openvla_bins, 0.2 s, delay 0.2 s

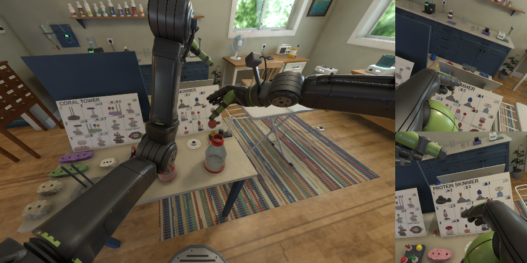R 48 -86 466, -76 47 45, 1 -68 73, 96, tips 15 -12 123, 21 106 124, 4 106 125, -13 107 122, -28 104 102. L -5 -242 439, 55 8 83, 71 48 -52, 96, tips 15 12 123, 21 -106 124, 4 -106 125, -13 -107 122, -28 -104 102. Base. Head 0 42. Camera 622, 0 -74 -67

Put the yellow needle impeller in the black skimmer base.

128 128 128 128 128 128 255 128 128 128 128 128 128 128 128 128 128 128 128 128 128 128 128 128 128 128 128 128 255 128 128 128 128 128 128 128 128 128 128 128 128 128 128 128 146 107 137 128 128
